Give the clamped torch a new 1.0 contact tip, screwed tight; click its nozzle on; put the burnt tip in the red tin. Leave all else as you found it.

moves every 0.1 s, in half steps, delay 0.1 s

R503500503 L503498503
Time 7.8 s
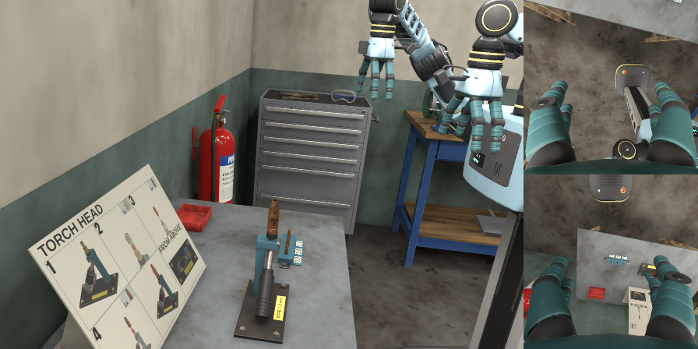C520 R573540526500600500506500400112t519434631i519566631m481566631r481434631e624522570 L603550453500600500494500600112t519566631i519434631m481434631r481566631e671518425

R503494503e499498498 L503494503
R503482503e499484498 L503482503e498482501
R503464503e499466498 L503464503e497464500
R504446505e501454492 L503444503e497448503
R504430505e506446479 L503430503e497440505
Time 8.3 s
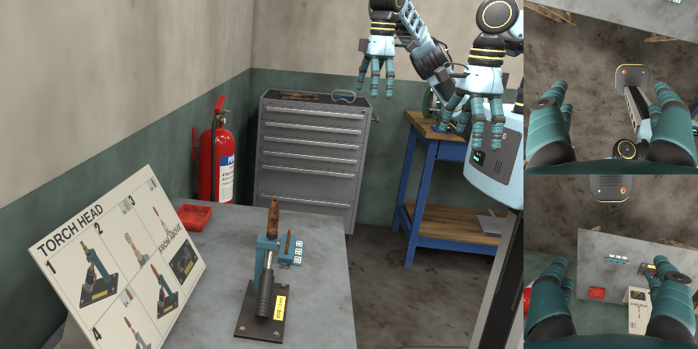C520 R573537526500600500506500400112t519434631i519566631m481566631r481434631e624518570 L603546453500600500494500600112t519566631i519434631m481434631r481566631e671513426

R504428502e506444479 L503426503e497436505
R504430502e505442485 L503430503e497436503
R504436502e500442494 L504436502e498438501
R503442503e495442504 L503442503e497440500
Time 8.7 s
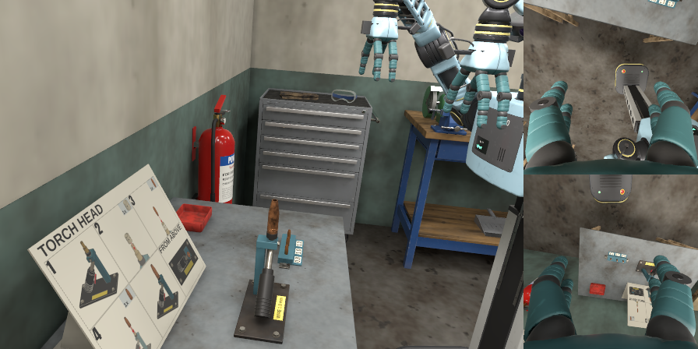C520 R573527526500600500506500400112t519434631i519566631m481566631r481434631e625511568 L603536453500600500494500600112t519566631i519434631m481434631r481566631e671506426

R503454503e490442519 L503452503e499444496
R503470503e492460518
Re495478512 L501484502
L501494502
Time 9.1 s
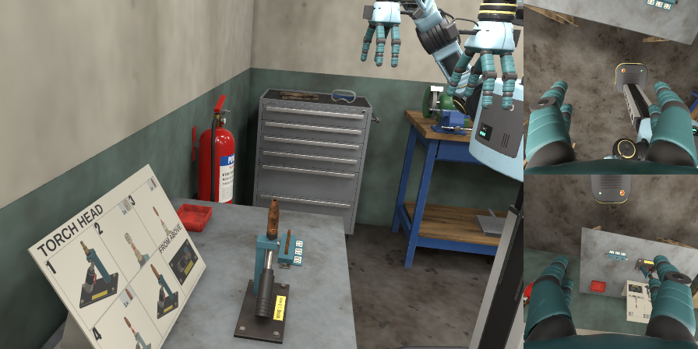C520 R573519526500600500506500400112t519434631i519566631m481566631r481434631e624501570 L603529453500600500494500600112t519566631i519434631m481434631r481566631e671497426

hold
hold
hold
hold
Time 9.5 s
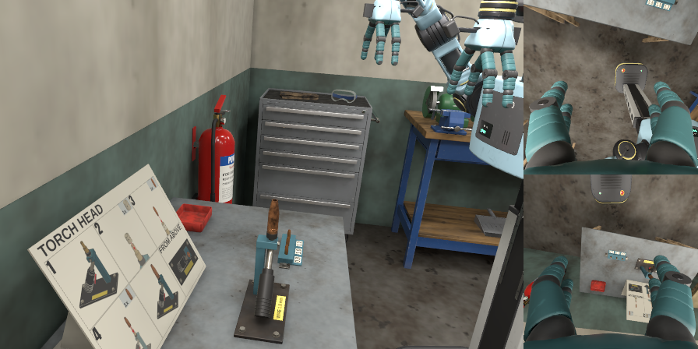C520 R573519526500600500506500400112t519434631i519566631m481566631r481434631e624500570 L603528453500600500494500600112t519566631i519434631m481434631r481566631e671496425

R504500505 B501501500
B506505499
R503500503 B514511498
B522517497
B529522497
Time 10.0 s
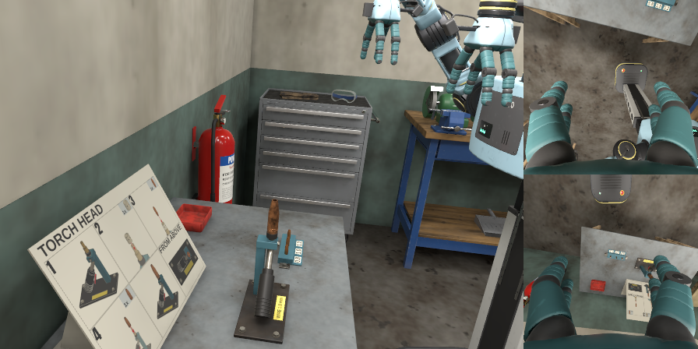C520 R571518524500600500505500400112t519434631i519566631m481566631r481434631e619500566 L600527451500600500495500600112t519566631i519434631m481434631r481566631e665496421

B536528496
B543533495
B548537494
B552539494
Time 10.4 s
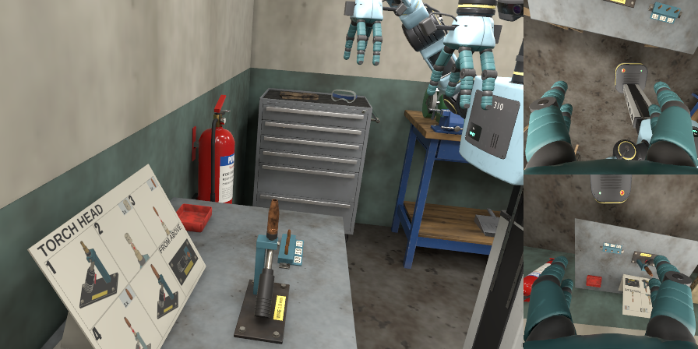C520 R555519512500600500504500400112t519434631i519566631m481566631r481434631e603500553 L583528439500600500496500600112t519566631i519434631m481434631r481566631e648496408

B555542494
B557544494
B558544493
B558544493
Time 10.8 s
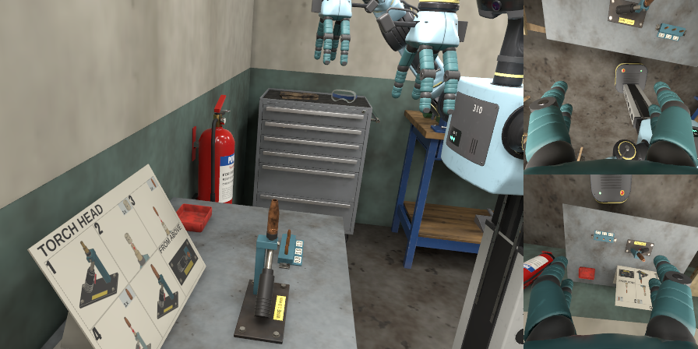C520 R535519498500600500502500400112t519434631i519566631m481566631r481434631e587500541 L563528424500600500498500600112t519566631i519434631m481434631r481566631e630496394

B556543493
B553541494
B550538494
B546535495
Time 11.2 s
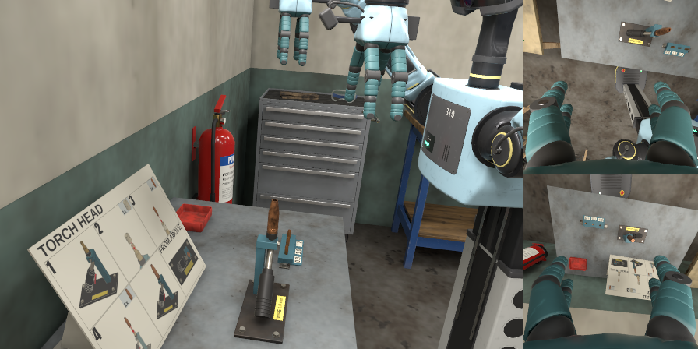C520 R509519480500600500500500400112t519434631i519566631m481566631r481434631e561500521 L535528405500600500500500600112t519566631i519434631m481434631r481566631e600496373

B540531495
B533526496
B526520497
B518514498
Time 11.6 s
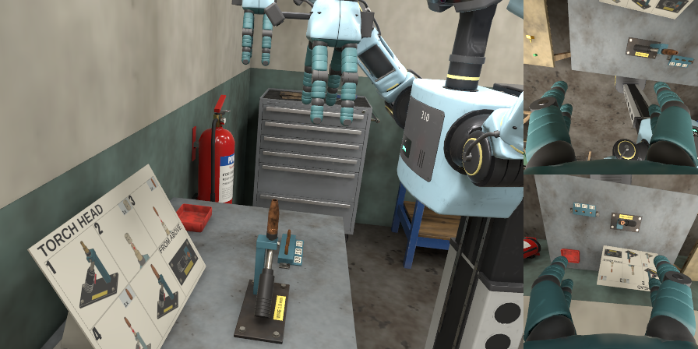C520 R493519469500600500499500400112t519434631i519566631m481566631r481434631e547500511 L518528394500600501501499600112t519566631i519434631m481434631r481566631e584496362

B510508499
hold
hold
hold
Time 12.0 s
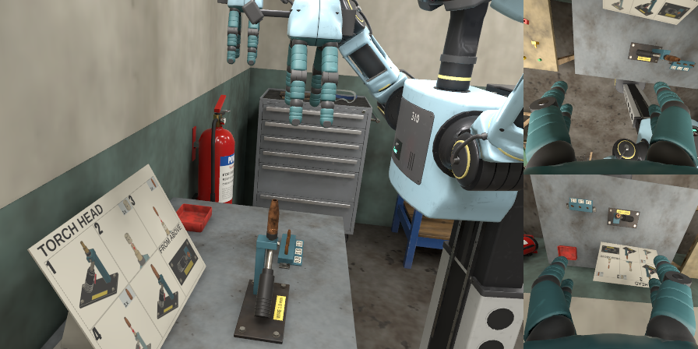C520 R490518467500600500499500400112t519434631i519566631m481566631r481434631e544500509 L515528392500600500501500600112t519566631i519434631m481434631r481566631e581496360

hold
hold
hold
hold
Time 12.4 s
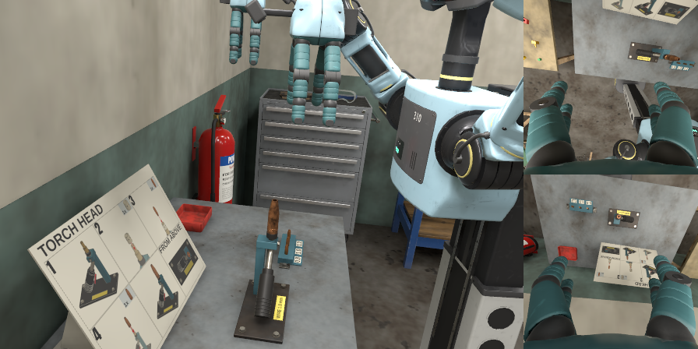C520 R491519467500600500499500400112t519434631i519566631m481566631r481434631e544500508 L515528392500600500501500600112t519566631i519434631m481434631r481566631e581496360

hold
hold
hold
hold
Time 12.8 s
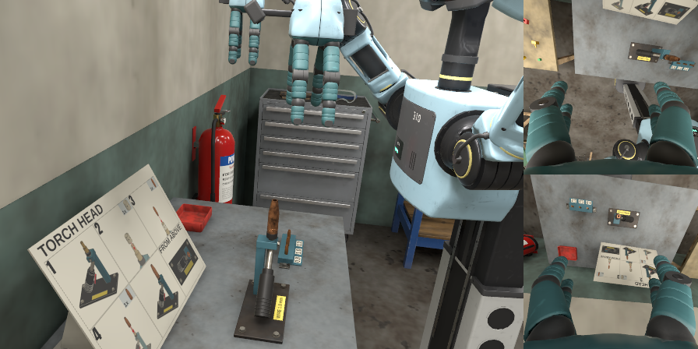C520 R491519467500600500499500400112t519434631i519566631m481566631r481434631e544500508 L515528392500600500501500600112t519566631i519434631m481434631r481566631e581496360

hold
R511514519500512500500t500511500i500490500m500490500r500510500 Lt500489500i500511500m500511500r500489500
R521532540500524500500t500512500i500488500m500488500r500512500 Lt500488500i500512500m500512500r500488500
R535554565500540500500t500511500i500489500m500489500r500511500 Lt500489500i500511500m500511500r500489500
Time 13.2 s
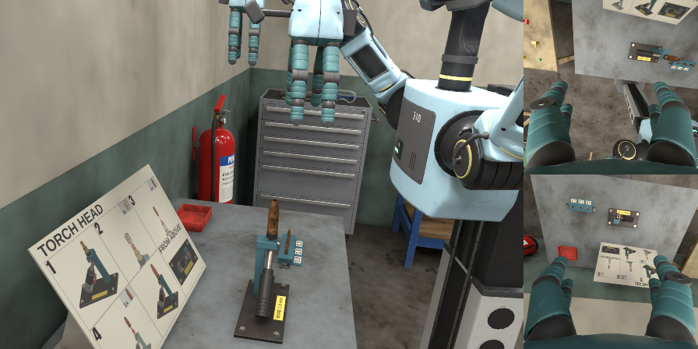C520 R490519467500600500498500400112t519436631i519564631m481564631r481436631e544500509 L515528392500600500501500600112t519564631i519436631m481436631r481564631e581496360

R548574585498554501500t500510499i500490499m500490499r500510499e531470648 Lt500489499i500511499m500511499r500489499
R558590600498566501500t500511500i500489500m500489500r500511500e545478655 Lt500489500i500511500m500511500r500489500
R568602611499574498500t500511500i500489500m500489500r500511500 Lt500488500i500511500m500511500r500489500
R572608615497578497500t500512500i500488500m500488500r500512500e549514651 Lt500488500i500512500m500512500r500488500
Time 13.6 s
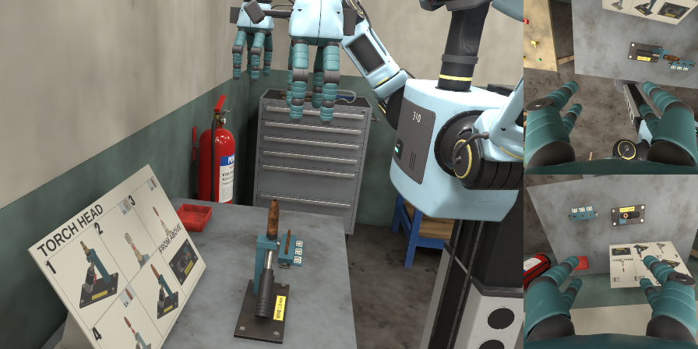C520 R497531481499600500467500406079t519453631i519548631m481548631r481452631e550494538 L515528392500600500501500600078t519546631i519452631m481452631r481548631e581496360

R574612618497582497500t500512500i500489500m500489500r500511500e550530645 Lt500488500i500512500m500512500r500488500
R574612618500582497500t500512500i500489500m500489500r500511500e549550641 Lt500488500i500511500m500511500r500489500
R574614618500582497500t500512500i500488500m500488500r500511500e548566634 Lt500488500i500512500m500512500r500488500
R572616610500582497500t500512500i500488500m500488500r500512500e546578622 Lt500495500i500512500m500512500r500488500
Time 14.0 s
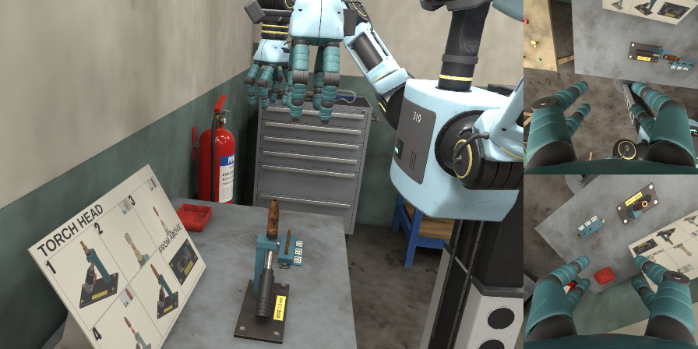C520 R506547497499600500434499425055t519466631i519538631m481538631r481462631e556498556 L515528392500600501501499600054t519534631i519463631m481463631r481537631e581496360

R567620598500580497500t500512500i500488500m500488500r500512500e541590611 Lt500495500i500505500m500505500r500495500
R554616575500572497500t500506500i500487500m500487500r500513500e531582584 Lt500497500i500506500m500506500r500494500
R540608552502562499500t500505500i500494500m500494500r500506500e517576562 Lt500492499i500510498m500510498r500490498
R526588530502548499500t500503500i500494500m500494500r500506500e506560540 Lt500499500i500502500m500502500r500498500
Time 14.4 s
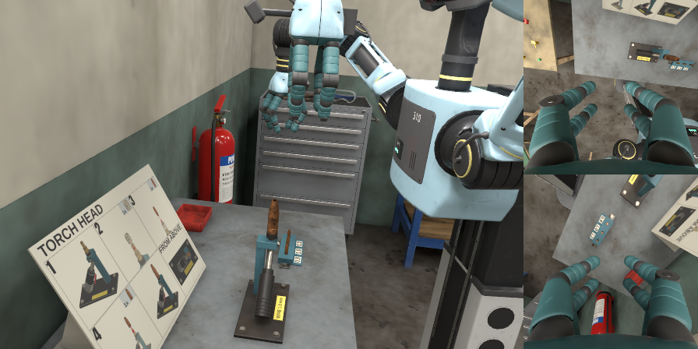C520 R517568514500600499407499464027t519479631i519522632m481522632r481477632e564513577 L515528393500600500501500600036t519526631i519473631m481473631r481527631e581496360

R517568517502536499500t500505499i500495498m500495498r500505498 Li500501500m500501500r500499500
R509542508500522500500t500509497i500487496m500487496r500513496
R505522503500512500500t500500499i500499500m500499500r500502500 Lt500501500i500499500m500499500r500501500
Rt500498501r500499501 Li500499500m500499500r500501500
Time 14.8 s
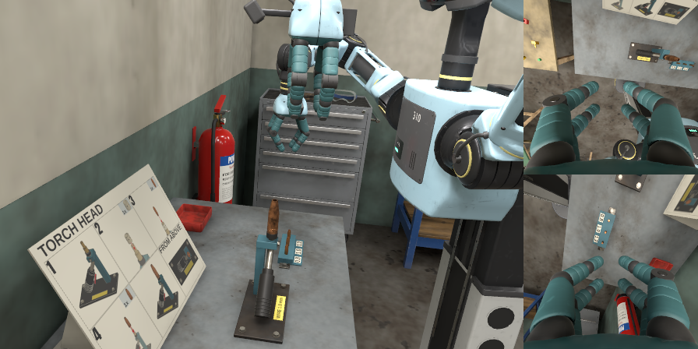C520 R520579517500600500401500483012t519486630i519514630m481514630r481486630e564519580 L515528392500600500501500600033t519525631i519476631m481476631r481524631e581496360

hold
Rt500498501
Ri500501500m500501500
hold
R503498500
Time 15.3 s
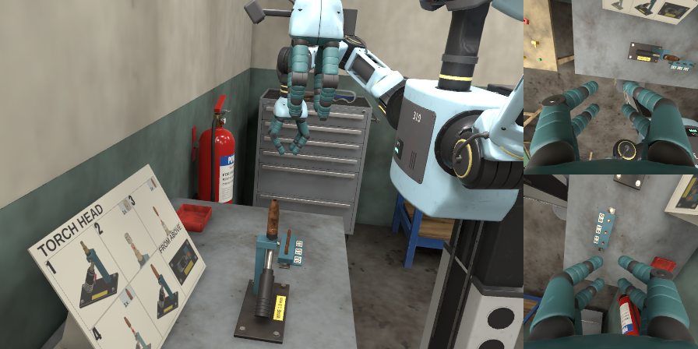C520 R520579517500600500401500484019t519482631i519518631m481518631r481483631e564519580 L515528392500600500501500600033t519525631i519475631m481475631r481525631e581496360

L506498500
hold
R503498500
hold
R503498500
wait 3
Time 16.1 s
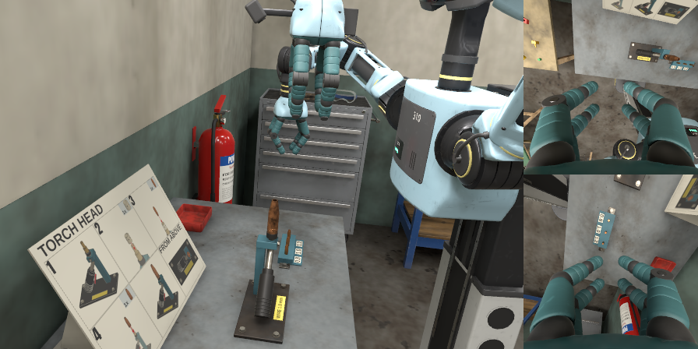C520 R520579517500600500401500484019t519482631i519518631m481518631r481483631e564519580 L515528392500600500501500600033t519525631i519475631m481475631r481525631e581496360

L505498493501498502500
L505496482504496507500
L508494467508492512500
L509494452510490518500e538530464
L510496438514488522500e546542455
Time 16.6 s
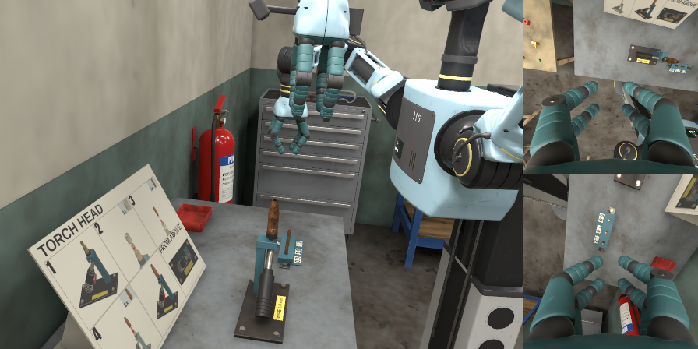C520 R520579518500600500401500484019t519482631i519518631m481518631r481483631e564519580 L516527388495600504498496600033t519525631i519475631m481475631r481525631e584499356

L510500433518486527500e552558447
L509508431522488531500e551578440
L504514438525490534500e544596438
L498522452527496537500e531612438
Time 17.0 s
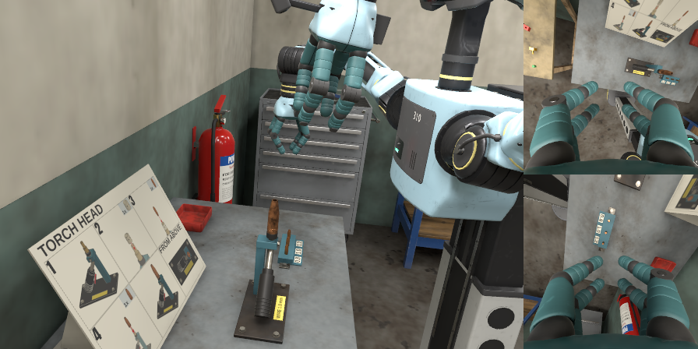C520 R520579517500600500401500484019t519482631i519518631m481518631r481483631e564519580 L517528378478597514493484598033t519525631i519475631m481475631r481525631e593510347

L485524473529502539500e511624443
L473524502531510542500e486632451
L459516538528518544500e459634462
L449504579525528547500e426628477
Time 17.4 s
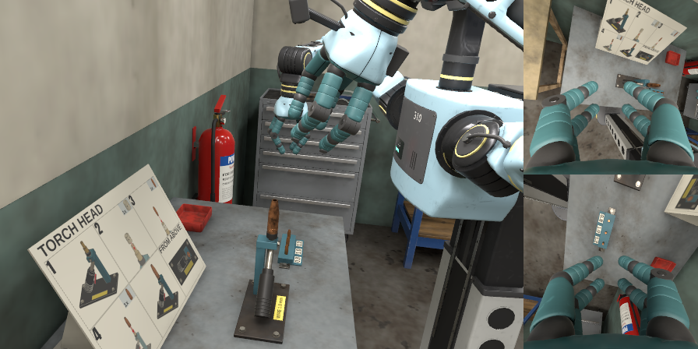C520 R520579517500600500401500484019t519482631i519518631m481518631r481483631e564519580 L513531376458585530501467594033t519525631i519475631m481475631r481525631e593531339

Re499500498 L445498622526534541500e390614495
L442516662531534518500e357598516
L447546695535530485500e337572539
L460574718527524455500e326544562
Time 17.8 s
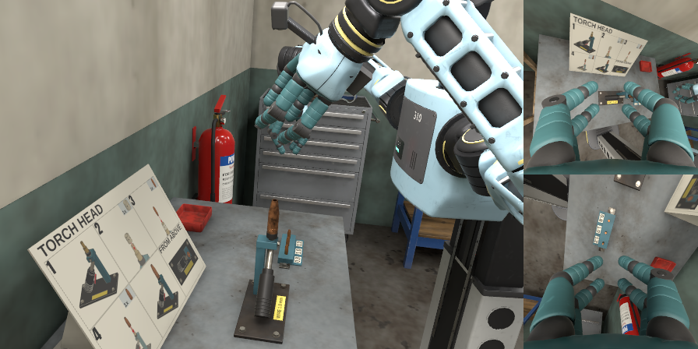C520 R520579517500600500401500484019t519482631i519518631m481518631r481483631e564519580 L503534397454573551522454586033t519525631i519475631m481475631r481525631e573548339

L484592729513520441500e334516581
L513598728494518439500e346492594
L538600714478514445500e364472603
Re499500498 L557602690464510452500e382456608
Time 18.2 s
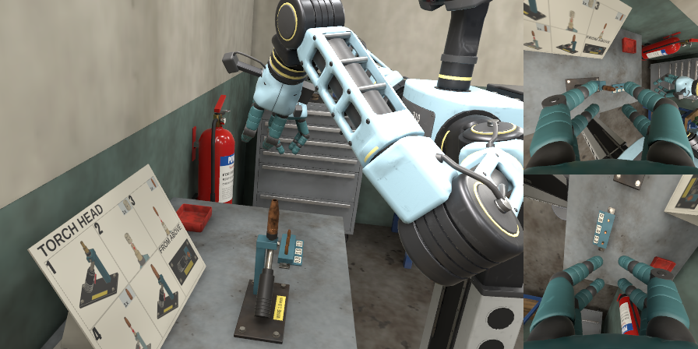C520 R520579517500600500401500484019t519482631i519518631m481518631r481483631e564519580 L502549433485582556515446583033t519525631i519475631m481475631r481525631e547548353

L564604659453504461500e402446610
L565602626447500472500e420438609
L560598593445496482500e439436604
L551592564445492492500e455438595
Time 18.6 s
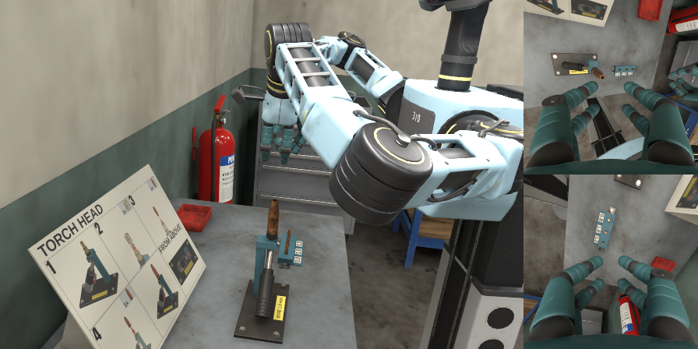C520 R520579518500600500401500484019t519482631i519518631m481518631r481483631e564519580 L512565456502595532508468594033t519525631i519475631m481475631r481525631e533539370

L541582538451490498500e469446583
L531568521457490503500e480452568
L522552507466492506500e488462553
L514536501476494505500e493470541
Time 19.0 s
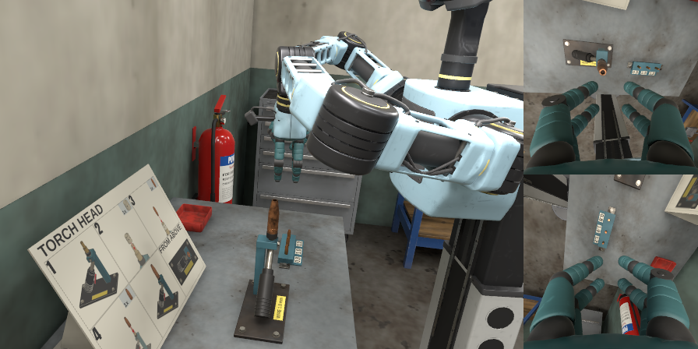C520 R520579518500600500401500484019t519482631i519518631m481518631r481483631e564519580 L517577461502600507503493600033t519525631i519475631m481475631r481525631e528531382

L509522498484496503500
hold
hold
hold
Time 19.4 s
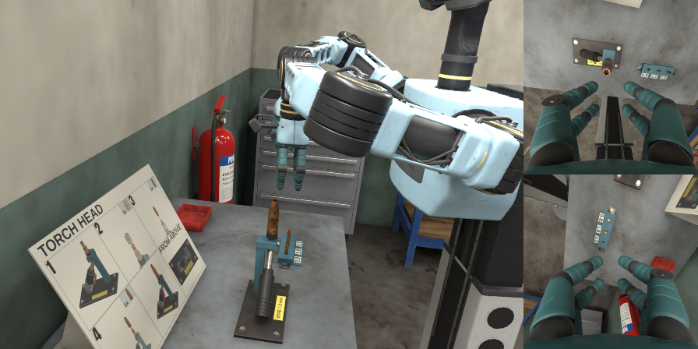C520 R520579518500600500401500484019t519482631i519518631m481518631r481483631e564519580 L518580461501600500502500600033t519525631i519475631m481475631r481525631e528529385

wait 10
L498516494t500498500i500503500m500503500r500497500
L495538491t500495499i500508498m500508498r500492498
L491564487501500502500t500497499i500504499m500504499r500496499
L491580487t500501500i500499500m500499500r500501500
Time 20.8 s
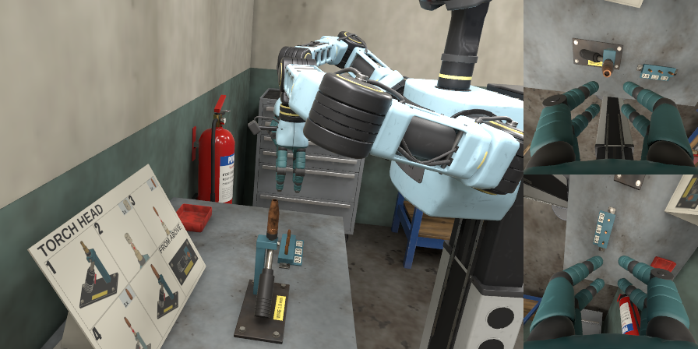C520 R520579518500600500401500484019t519482631i519518631m481518631r481483631e564519580 L517583460501600500502500600027t519522631i519479630m481479630r481521630e528531384

L494586490t500502501
L499584493
L502572496
L503554497
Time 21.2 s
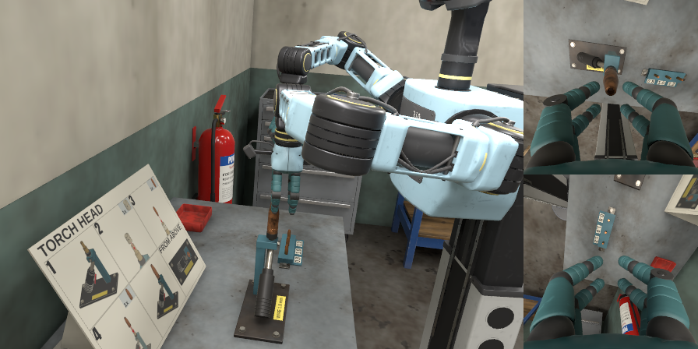C520 R520579518500600500401500484019t519482631i519518631m481518631r481483631e564519580 L516597459500600500502500600030t519524631i519477631m481477631r481523631e527537383

L502534499
hold
hold
hold
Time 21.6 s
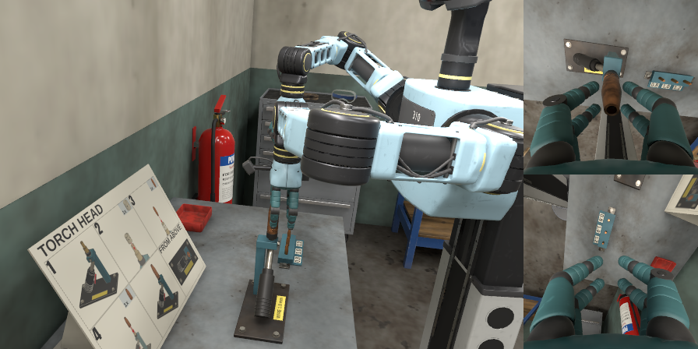C520 R520579518500600500401500484019t519482631i519518631m481518631r481483631e564519580 L516602459500600500502500600030t519524631i519477631m481477631r481523631e527539383

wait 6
L504500499t500499499
Lt500494498i500508498m500508498r500492498
Lt500495500i500504500m500504500r500496500
Li500504500m500504500r500496500
Lt500502501i500503501m500503501r500497501
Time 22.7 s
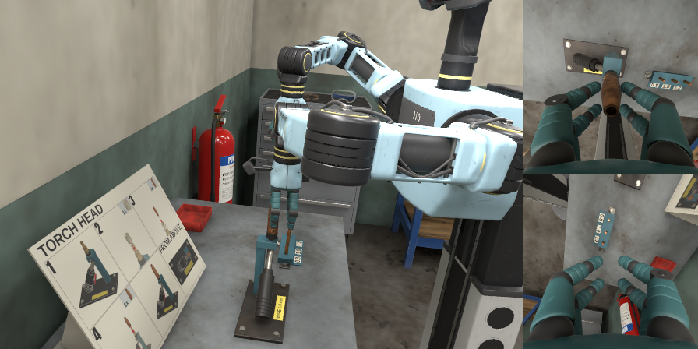C520 R520579518500600500401500484019t519482631i519518631m481518631r481483631e564519580 L516603459500600500502500600022t519520630i519481630m481481630r481519630e527539383

Lm500503501r500497501
Li500499501m500504501r500496501
Li500498500m500505500r500495500
Lm500505500r500495500
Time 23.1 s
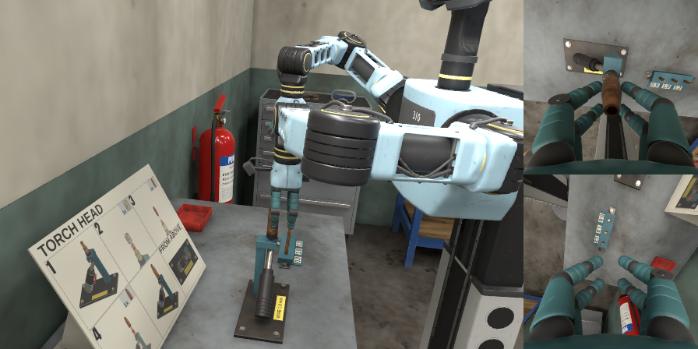C520 R520579518500600500401500484019t519482631i519518631m481518631r481483631e564519580 L516603459500600500502500600024t519521631i519481631m481484631r481516631e527539383

Lm500506500r500494500
Lm500505500r500495500
Lm500505500r500495500
Lm500506500r500494500
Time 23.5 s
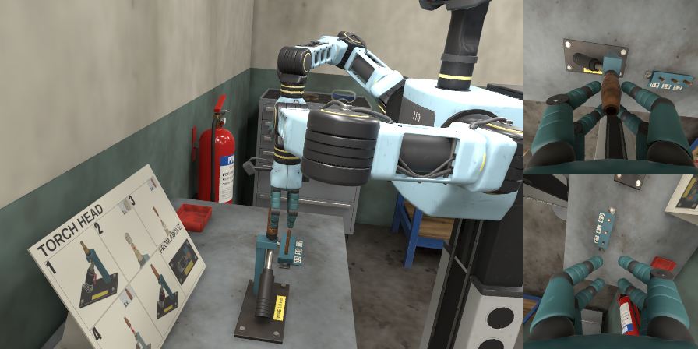C520 R520579518500600500401500484019t519482631i519518631m481518631r481483631e564519580 L516603459500600500502500600025t519521631i519480631m481490631r481510631e527539383

Lt500497499i500504499m500504498r500496498
Lt500484494i500523490m500521488r500479488
Lt500495500i500505500m500503500r500497500
Lt500497499i500506498m500507497r500493497
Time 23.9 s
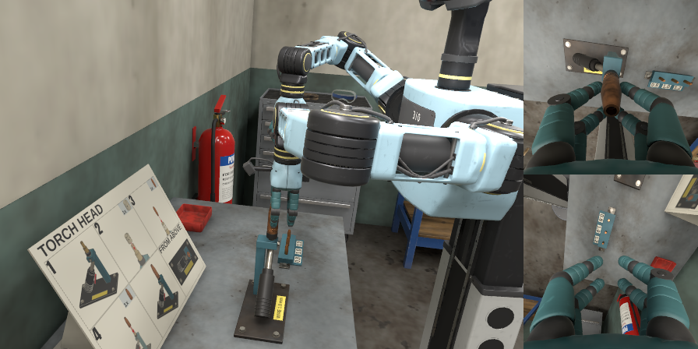C520 R520579518500600500401500484019t519482631i519518631m481518631r481483631e564519580 L516603459500600500502500600019t519518630i519483630m481494630r481506630e527539383

Lt500485494i500524489m500524486r500476486
Lt500474486i500539474m500538469r500462469
Lt500471483i500543469m500541463r500459463
hold
Lt500472484
Li500543469
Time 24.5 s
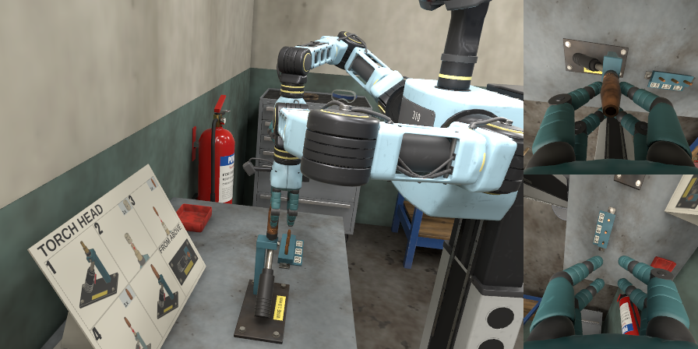C520 R520579518500600500401500484019t519482631i519518631m481518631r481483631e564519580 L516603459500600500501500600016t519516629i519484630m481495630r481505630e526539383

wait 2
L502494499
L502488499
L502482499
L502472499
L504454499500500503500
R505498496 L504430499
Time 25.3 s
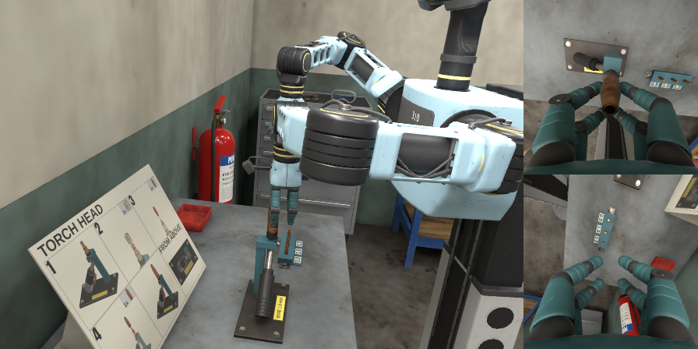C520 R520579518500600500401500484019t519482631i519518631m481518631r481483631e564519580 L516600459501600500501500600016t519516629i519484630m481495630r481505630e527538383

R502498477 L504404499
R495500454 L503384497
R487500427 L500372484e516444491
R482500404 L497374466e523446477
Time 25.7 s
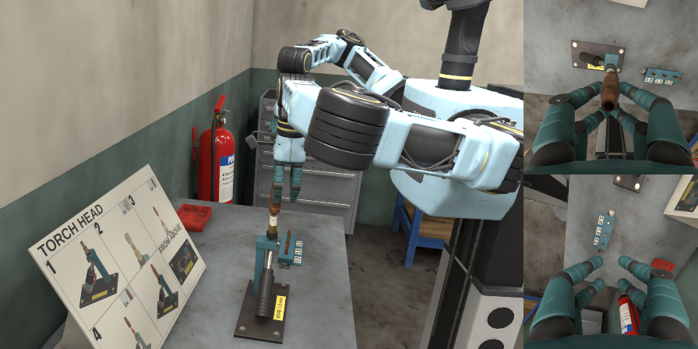C520 R519579514500600500401500484019t519482631i519518631m481518631r481483631e562517578 L516586459499600500502500600016t519516629i519484630m481495630r481505630e527533383

R481498384 L491404428t499473485i500543467
R480498371 L486442393
R480498364e425466390 L482476364
R480498361e432472382 L480494353
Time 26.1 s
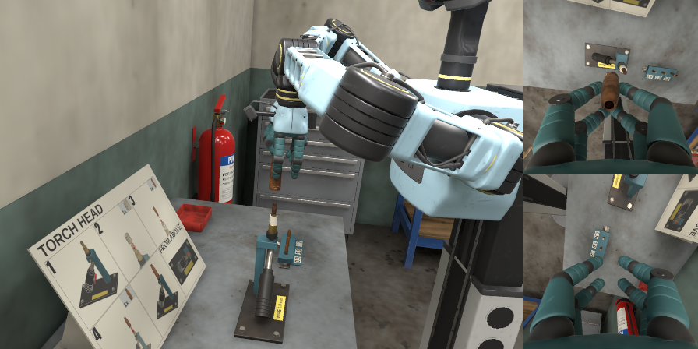C520 R516579494501600501401501484019t519482631i519518631m481518631r481483631e548510561 L514571445499600501502499600016t518516629i519484630m481495630r481505630e534528372

R478498362 L479502348
R479502367 L480504350
R481512381 L483504361
R485522401 L484504376
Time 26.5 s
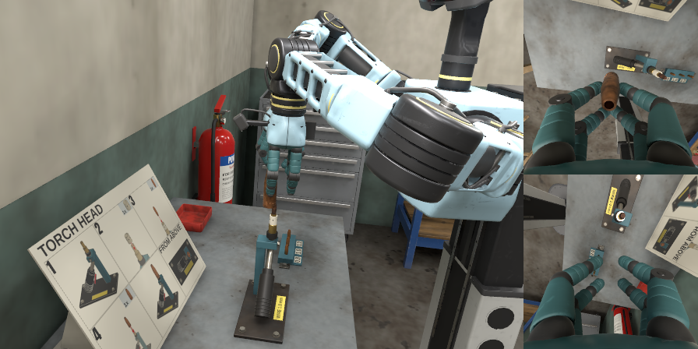C520 R512579473501600501401501484019t519482631i519518631m481518631r481483631e539508542 L511572422499600501502499600016t518516629i519484630m481495630r481505630e546533355

R491532431e472512431 L487504400
R494536460 L491502423
R497528481 L495502454
hold
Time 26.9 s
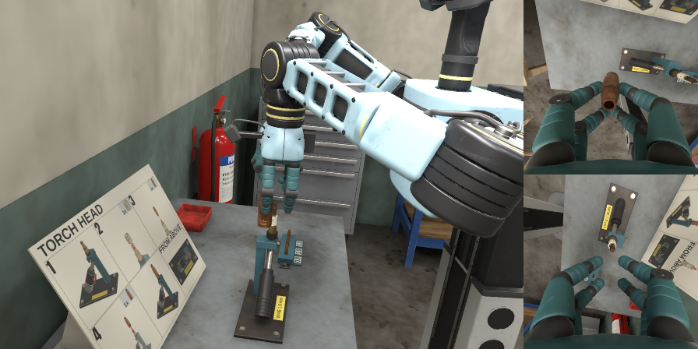C520 R511585463501600501401501484019t519482631i519518631m481518631r481483631e535509533 L509572407499600501502499600016t518516629i519484630m481495630r481505630e554536349

hold
L503498500
R504500502
Lt501473486
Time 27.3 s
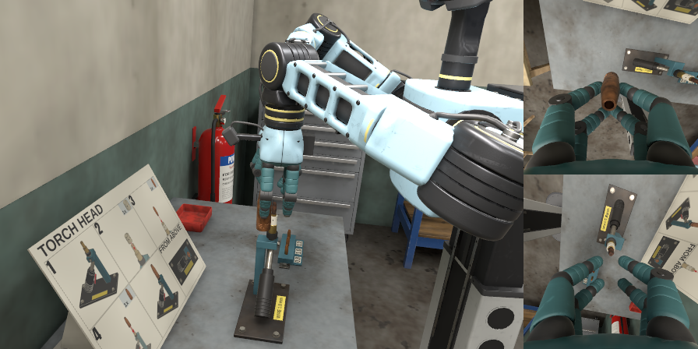C520 R510585463500600500401500484019t519482631i519518631m481518631r481483631e535510533 L508572406499600500502500600016t518516629i519484630m481495630r481505630e555536348

hold
hold
R504498505 L502498506
hold
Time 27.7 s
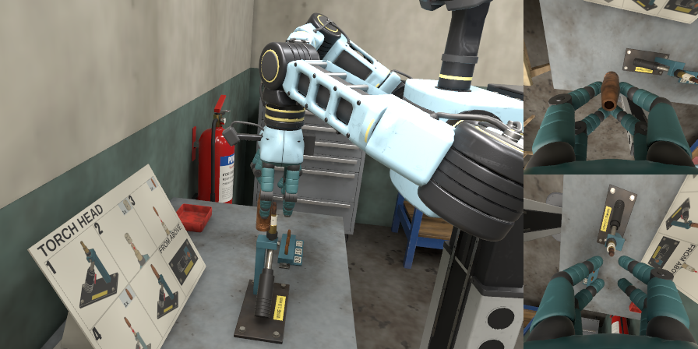C520 R511585463500600500401500484019t519482631i519518631m481518631r481483631e535510533 L508572406499600500502500600016t519516629i519484630m481495630r481505630e555536348

hold
hold
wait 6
R508506503500538500500
R514514501500578500500 Li500544466
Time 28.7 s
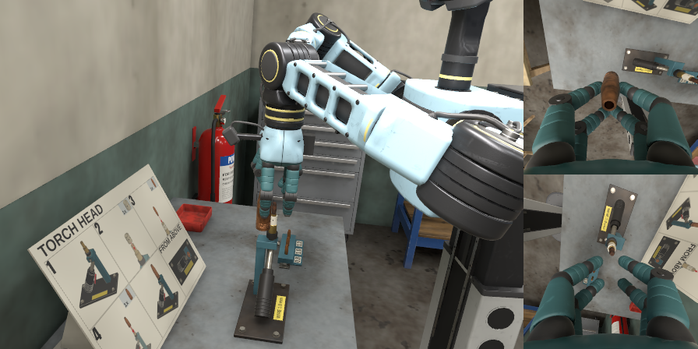C520 R511585463500600500401500484019t519482631i519518631m481518631r481483631e535510533 L508572407499600500502500600016t519516629i519484630m481495630r481505630e555536348

R518520500501612502500e514474480
R520522496501624502500e518470471
R519520494500628500500e521468466
R518520490498630501500e521470463
